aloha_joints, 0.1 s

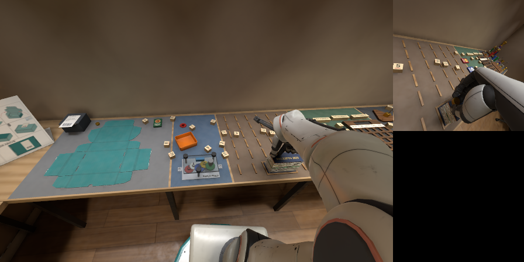R joints 21 -14 134 -43 36 44, 467 -206 876, 0 0 -100, 64 -77 0, 15, tips 21 48 177, 34 85 178, 9 83 177, -14 57 90, -30 56 81. Torso joints 362. Base. Camera 22 159 1433, 72 2 -69, 3 -100 0
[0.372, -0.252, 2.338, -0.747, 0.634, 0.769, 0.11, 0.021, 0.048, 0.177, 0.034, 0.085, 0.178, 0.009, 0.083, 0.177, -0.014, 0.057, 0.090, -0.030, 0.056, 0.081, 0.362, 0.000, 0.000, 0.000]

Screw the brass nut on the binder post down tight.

[0.335, -0.232, 2.319, -0.845, 0.723, 0.930, 0.00, 0.022, 0.060, 0.173, 0.033, 0.079, 0.176, 0.008, 0.079, 0.176, -0.014, 0.057, 0.086, -0.029, 0.057, 0.077, 0.362, 0.000, 0.000, 0.000]
